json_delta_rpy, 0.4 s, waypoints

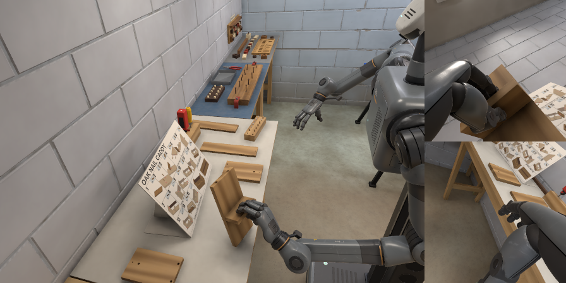R 313 -465 71, 0 8 -100, 67 74 6, 96, tips 17 -31 112, 31 123 112, 6 124 114, -20 124 110. L 501 258 154, 92 -34 -19, -14 14 -98, 9, tips 17 -32 123, 25 -58 125, 6 -57 124, -13 -56 121. Base. Camera 339 898 892, 31 -77 -57, -95 -31 -8

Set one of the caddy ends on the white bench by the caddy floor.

{"right": {"position": {"x": -0.1, "y": -0.6, "z": -0.3}, "rotation": {"roll": -0.2, "pitch": 0.2, "yaw": -0.4}, "thumb": {"thumb_x": 0.0, "thumb_y": -0.1, "thumb_z": -0.2}, "index": {"index_x": -0.2, "index_y": 0.1, "index_z": -0.6}, "middle": {"middle_x": 0.0, "middle_y": 0.0, "middle_z": -0.1}, "ring": {"ring_x": 0.0, "ring_y": -0.5, "ring_z": 0.1}}, "left": {"position": {"x": 0.0, "y": 0.0, "z": -10.0}, "rotation": {"roll": 0.1, "pitch": -0.2, "yaw": 0.0}, "grip": 0.00, "thumb": {"thumb_x": 7.5, "thumb_y": -48.1, "thumb_z": -29.0}, "index": {"index_x": -3.0, "index_y": 30.2, "index_z": -16.4}, "middle": {"middle_x": 0.0, "middle_y": 16.5, "middle_z": -9.8}, "ring": {"ring_x": 0.0, "ring_y": 6.8, "ring_z": -2.9}}}
